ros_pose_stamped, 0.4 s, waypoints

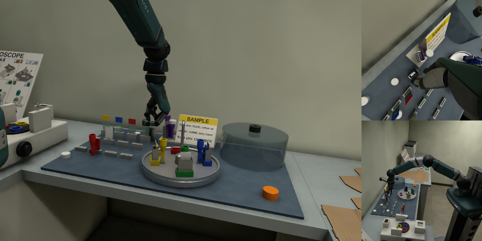R 647 -257 80, 20 57 -80, -27 -75 -60, 0, tips 37 49 119, 20 42 63, 5 45 116. Base. Camera -186 -270 313, 96 -12 -26, -10 -99 7
pose: {position: {x: 0.6467, y: -0.2568, z: 0.0797}, orientation: {x: -0.935, y: 0.161, z: -0.054, w: 0.313}}
gripper: {position: 0.0000}
thumb: {thumb_x: 0.0373, thumb_y: 0.0489, thumb_z: 0.1194}
index: {index_x: 0.0205, index_y: 0.0422, index_z: 0.0634}
middle: {middle_x: 0.0049, middle_y: 0.0447, middle_z: 0.1160}
base: {forward: 0.0000, left: 0.0000, turn_left: 0.000}

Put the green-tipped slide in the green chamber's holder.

pose: {position: {x: 0.6487, y: -0.2570, z: 0.0757}, orientation: {x: -0.935, y: 0.161, z: -0.054, w: 0.313}}
thumb: {thumb_x: 0.0373, thumb_y: 0.0499, thumb_z: 0.1184}
index: {index_x: 0.0212, index_y: 0.0421, index_z: 0.0634}
middle: {middle_x: 0.0046, middle_y: 0.0441, middle_z: 0.1156}
base: {forward: -0.0001, left: 0.0000, turn_left: 0.000}
